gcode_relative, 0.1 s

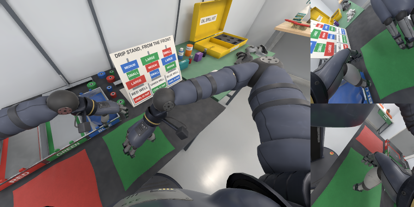R 273 18 74, 0 0 -100, -47 88 0, 78, tips 15 0 125, 21 93 125, 4 93 126, -13 93 122, -27 94 108. L 406 130 71, 0 0 -100, -49 87 0, 78, tips 15 0 125, 21 -93 125, 4 -93 126, -13 -94 122, -28 -94 107. Base. Head -8 50. Camera 127 -11 507, 64 -9 -77, -14 -99 0

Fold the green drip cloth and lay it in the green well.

T1 G91 G1 X-4.9 Y-2.3 Z-5.7 A0.0 B0.0 C0.1 S78.2
T2 G91 G1 X-1.7 Y-9.4 Z-5.8 A0.1 B0.1 C-0.2 S78.1
